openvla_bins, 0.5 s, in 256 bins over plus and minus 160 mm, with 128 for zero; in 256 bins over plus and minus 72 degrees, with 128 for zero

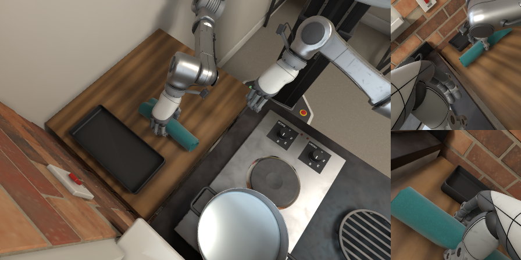R -91 -15 808, 0 39 92, -65 70 -30, 42, tips 14 21 134, 25 79 135, 6 79 135, -12 79 132. L 198 -101 718, 0 38 92, 76 -60 25, 30, tips 15 -27 134, 25 -74 135, 6 -74 135, -11 -75 132. Base. Camera 1620, 0 -39 -92

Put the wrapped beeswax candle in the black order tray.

127 117 101 128 128 128 57 128 125 129 129 129 128 128 128 129 128 127 128 128 128 128 128 128 128 74 128 128 128 128 128 128 128 128 128 128 128 128 128 128 128
